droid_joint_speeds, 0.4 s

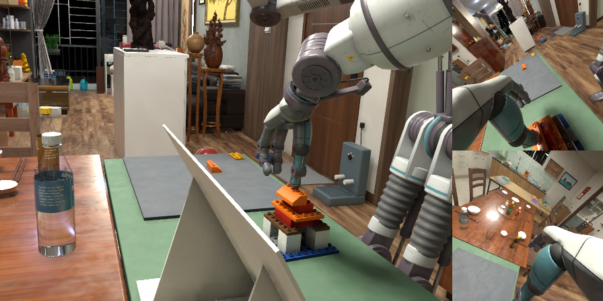R joints 74 47 -46 119 54 -101 53, 639 -187 514, 0 0 -100, 100 0 0, 119, tips 21 -14 152, 30 130 154, 6 130 155. L joints 95 67 -122 111 109 -30 -54, 498 272 139, 0 1 -100, -24 97 1, 68, tips 21 -14 154, 33 -102 155, 9 -102 154. Torso joints 566. Camera 779 1088 398, -19 -95 -25, -98 18 5

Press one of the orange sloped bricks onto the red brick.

[-0.01, 0.00, -0.01, 0.00, 0.00, 0.01, 0.00, 0.00, 0.000, 0.000, 0.000, 0.000, 0.000, 0.000, 0.000, 0.000, 0.000, 0.09, -0.02, -0.05, 0.06, -0.04, -0.01, 0.11, 0.44, 0.000, 0.002, -0.003, 0.000, 0.000, 0.000, 0.000, 0.000, 0.000, 0.003]
